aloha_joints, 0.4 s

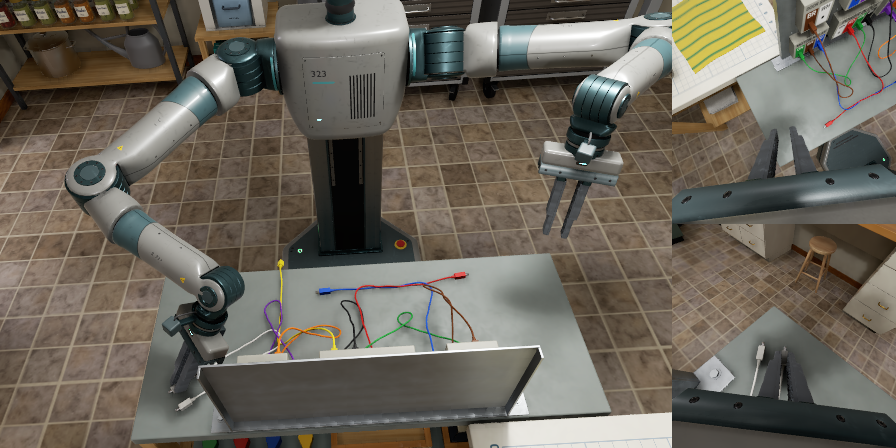R joints 84 43 -98 98 51 -92 114, 703 -380 19, 32 -48 -82, -83 -56 0, 11. L joints 124 73 -108 121 98 -82 28, 527 390 226, 29 -11 -95, -34 -94 0, 22. Torso joints 686. Base. Camera 1130 -25 1002, -64 -1 -77, 4 100 -5
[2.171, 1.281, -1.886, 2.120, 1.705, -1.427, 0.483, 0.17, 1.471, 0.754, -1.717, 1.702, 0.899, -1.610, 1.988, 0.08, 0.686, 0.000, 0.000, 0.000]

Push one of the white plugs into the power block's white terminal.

[2.168, 1.283, -1.887, 2.122, 1.702, -1.424, 0.483, 0.17, 1.488, 0.886, -1.671, 1.931, 1.002, -1.689, 2.073, 0.00, 0.688, 0.000, 0.000, 0.000]
